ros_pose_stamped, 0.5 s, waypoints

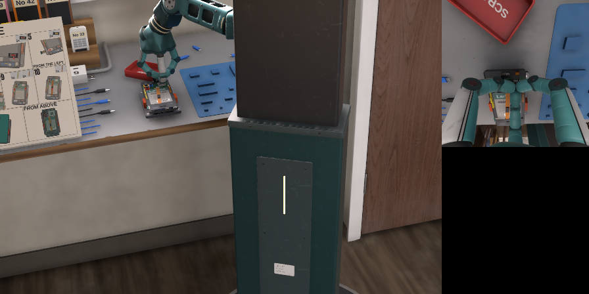R 254 422 39, 0 0 -100, -6 -100 0, 4, tips 0 -9 136, 9 5 137, -10 6 138. Base. Camera -1395 -237 979, 80 24 -55, 26 -96 -5
pose: {position: {x: 0.2541, y: 0.4219, z: 0.0391}, orientation: {x: 1.000, y: -0.028, z: 0.002, w: 0.001}}
gripper: {position: 0.0045}
thumb: {thumb_x: 0.0000, thumb_y: -0.0093, thumb_z: 0.1363}
index: {index_x: 0.0093, index_y: 0.0053, index_z: 0.1375}
middle: {middle_x: -0.0101, middle_y: 0.0058, middle_z: 0.1376}
base: {forward: 0.0000, left: 0.0000, turn_left: 0.000}

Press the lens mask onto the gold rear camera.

pose: {position: {x: 0.2307, y: 0.4444, z: 0.0371}, orientation: {x: 1.000, y: -0.024, z: -0.002, w: 0.001}}
gripper: {position: 0.0000}
thumb: {thumb_x: 0.0000, thumb_y: -0.0044, thumb_z: 0.1329}
index: {index_x: 0.0008, index_y: 0.0014, index_z: 0.1313}
middle: {middle_x: -0.0017, middle_y: 0.0014, middle_z: 0.1313}
